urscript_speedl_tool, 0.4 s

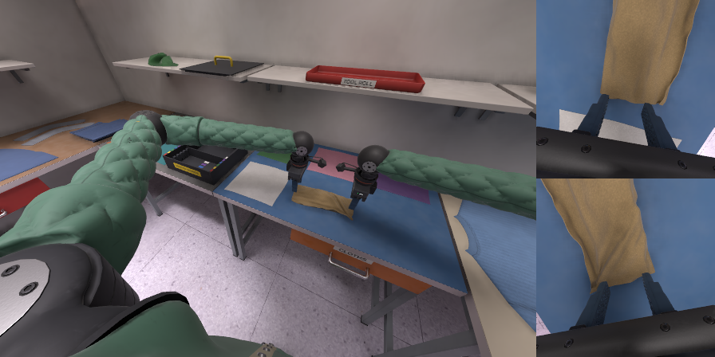R 328 522 467, 4 100 8, 43 -9 90, 48. L 122 522 562, 5 100 8, -43 10 -90, 48. Base. Camera 1330, 0 66 76, 100 0 0

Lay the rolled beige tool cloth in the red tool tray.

speedl(in_tool([0.003, 0.026, 0.011, 0.19, -0.01, 0.00]), a=5) # right
rq_move(144) # right
speedl(in_tool([0.003, -0.025, 0.011, -0.20, 0.00, 0.00]), a=5) # left
rq_move(143) # left
set_base([0.000, 0.000, 0.000])
